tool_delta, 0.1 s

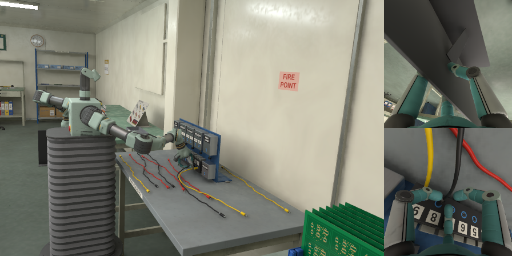R 21 608 1951, 41 89 19, -43 1 90, 24, tips 0 -20 132, 17 10 132, -17 11 131. L -1015 599 2601, -12 97 23, 42 25 -87, 0, tips 0 7 146, 5 -6 146, -4 -6 145. Base. Camera 650, 1 18 98, 100 -6 0

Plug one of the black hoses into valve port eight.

R497499496500501501508t500498502i500501500m490502503 L501500496500500500557t500463468i460527451m538526454 B500500500
